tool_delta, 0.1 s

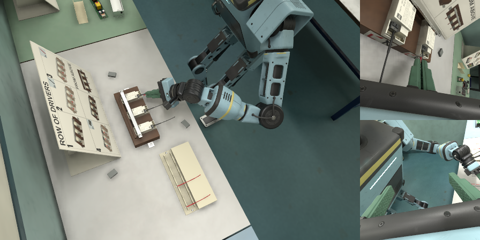R -1 656 883, 77 35 -53, -59 10 -80, 110. L -45 954 568, -81 54 22, -30 -70 65, 1. Base. Camera 1005, 8 90 43, 100 -9 0

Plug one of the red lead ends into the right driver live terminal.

R500500500 L504499507500500500499 B500500500
